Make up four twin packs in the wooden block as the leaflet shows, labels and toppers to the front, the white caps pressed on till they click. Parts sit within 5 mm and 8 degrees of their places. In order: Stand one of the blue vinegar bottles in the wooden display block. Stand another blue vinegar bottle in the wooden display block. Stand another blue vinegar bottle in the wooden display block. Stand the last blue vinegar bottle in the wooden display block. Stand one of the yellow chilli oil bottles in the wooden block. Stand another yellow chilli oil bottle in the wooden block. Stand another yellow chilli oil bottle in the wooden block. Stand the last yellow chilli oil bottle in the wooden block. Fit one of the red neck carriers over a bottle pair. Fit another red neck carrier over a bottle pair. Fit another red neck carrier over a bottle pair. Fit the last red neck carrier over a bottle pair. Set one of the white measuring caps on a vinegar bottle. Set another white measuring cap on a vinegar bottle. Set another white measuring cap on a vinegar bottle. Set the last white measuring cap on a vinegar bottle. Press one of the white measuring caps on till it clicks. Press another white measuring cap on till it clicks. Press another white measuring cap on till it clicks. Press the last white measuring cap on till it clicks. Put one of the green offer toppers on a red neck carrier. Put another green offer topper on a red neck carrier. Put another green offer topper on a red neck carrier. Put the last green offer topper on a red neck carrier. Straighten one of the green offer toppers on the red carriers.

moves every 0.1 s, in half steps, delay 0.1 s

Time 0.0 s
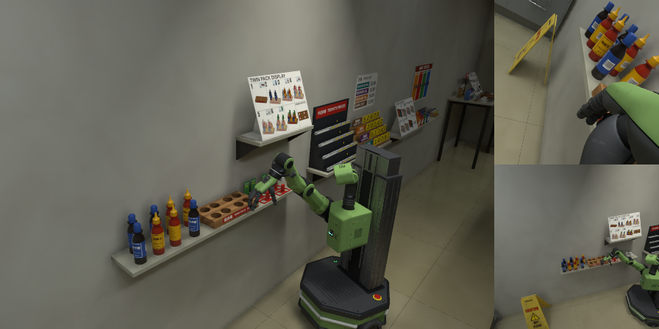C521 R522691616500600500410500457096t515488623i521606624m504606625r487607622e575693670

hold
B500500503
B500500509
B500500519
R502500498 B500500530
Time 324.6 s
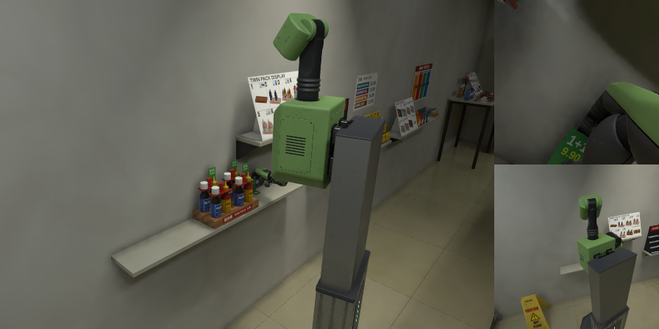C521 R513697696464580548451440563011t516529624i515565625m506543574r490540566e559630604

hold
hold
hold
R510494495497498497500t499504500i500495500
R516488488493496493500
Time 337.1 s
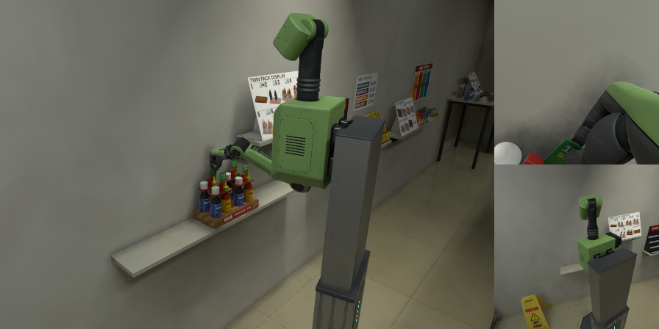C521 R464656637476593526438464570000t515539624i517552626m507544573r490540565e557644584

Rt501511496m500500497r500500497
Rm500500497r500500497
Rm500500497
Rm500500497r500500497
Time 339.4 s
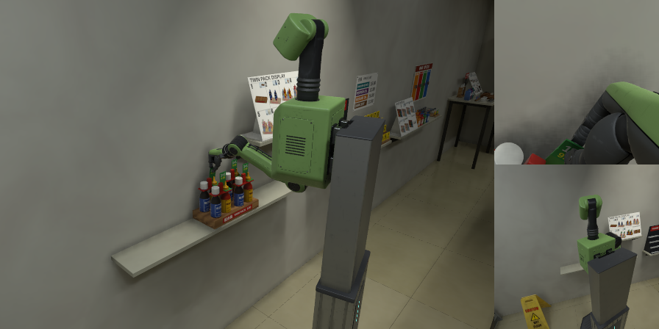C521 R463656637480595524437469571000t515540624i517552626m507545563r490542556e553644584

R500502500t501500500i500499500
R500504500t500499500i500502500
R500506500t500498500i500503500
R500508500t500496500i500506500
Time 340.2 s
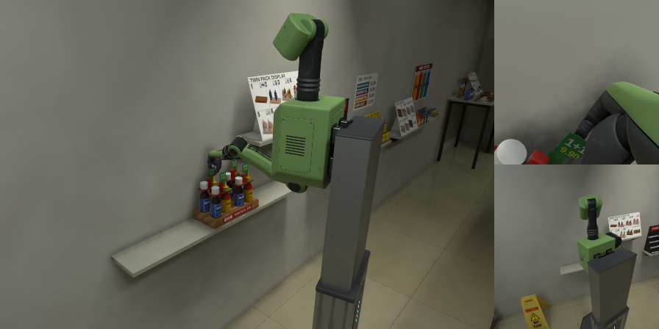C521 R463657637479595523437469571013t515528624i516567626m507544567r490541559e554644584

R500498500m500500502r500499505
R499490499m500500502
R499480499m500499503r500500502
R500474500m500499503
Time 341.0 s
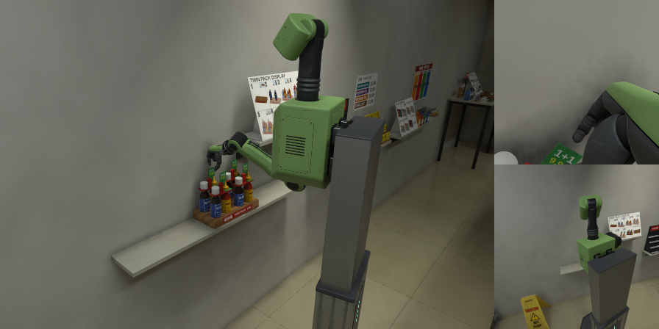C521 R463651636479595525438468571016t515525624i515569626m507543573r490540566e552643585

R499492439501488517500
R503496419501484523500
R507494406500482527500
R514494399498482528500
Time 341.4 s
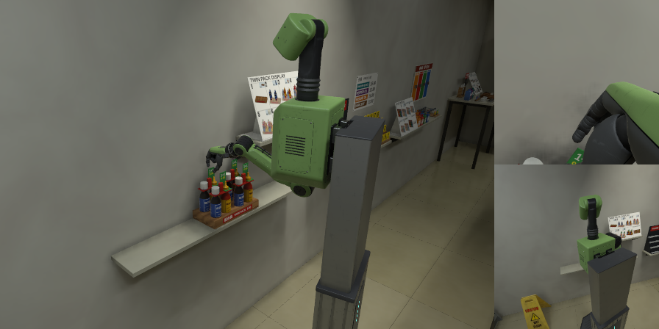C521 R463648623465591523436459565016t515525624i515569626m506543574r490540566e558646579

R518492397496484529500
R522492404494486527500
R524492414491490524500
R522494431491494519500
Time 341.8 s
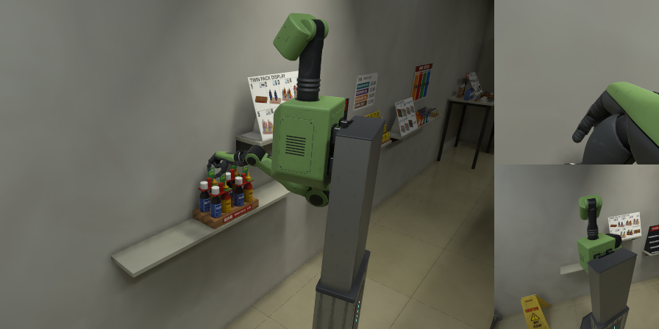C521 R466646603445582516439448560016t515525624i515569626m506543574r490540566e571650565

R516494450494496513500
R509498473496498507500
hold
hold
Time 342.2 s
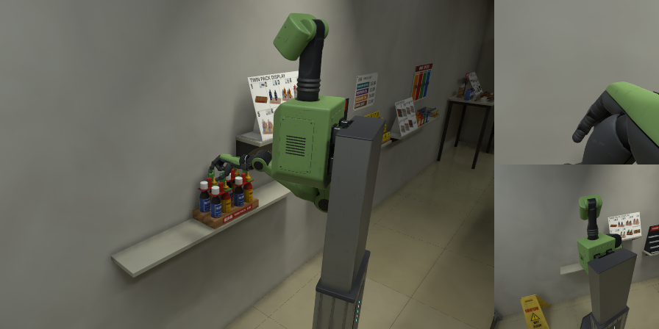C521 R469645594438578511442446560016t515525624i515569626m506543574r490540566e577651555

hold
hold
R501500499
R501500499
R501500499
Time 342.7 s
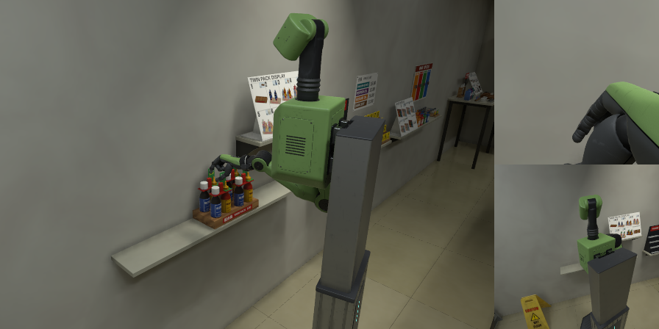C521 R469645594438578511442446561016t515525624i515569626m506543574r490540566e578650555

hold
hold
hold
hold
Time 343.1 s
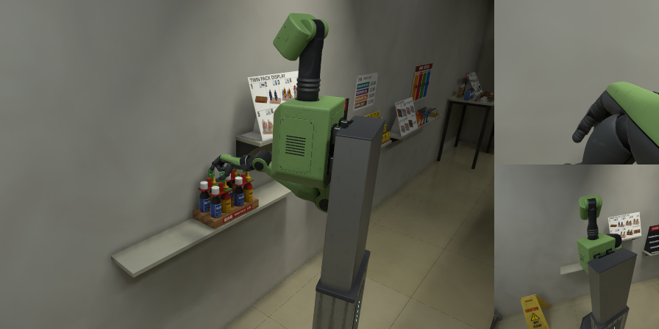C521 R469645594438578510442446561016t515525624i515569626m506543574r490540566e578650555

hold
hold
hold
hold
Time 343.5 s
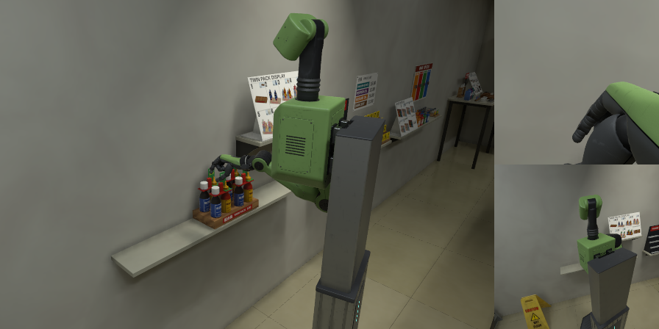C521 R469645594438578510442446561016t515525624i515569626m506543574r490540566e578650555

done
